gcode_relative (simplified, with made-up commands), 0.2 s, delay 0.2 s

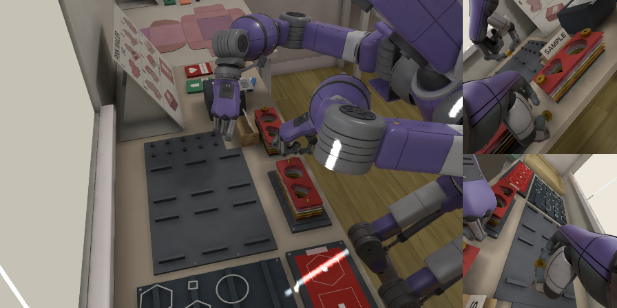R 538 -172 83, 13 -3 -99, 27 96 0, 7, tips 18 32 106, 18 62 108, 7 44 66, -10 42 59. L 381 -125 18, 0 -1 -100, -95 31 0, 11, tips 17 -28 107, 18 -66 108, 6 -44 74, -10 -40 66. Base. Camera 666 669 717, -12 -77 -63, -98 21 -7

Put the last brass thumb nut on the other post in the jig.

T1 G91 G1 X0.0 Y0.0 Z0.0 A0.0 B0.0 C0.0 S2.9
T2 G91 G1 X0.1 Y0.0 Z-9.9 A0.0 B0.0 C0.0 S11.3
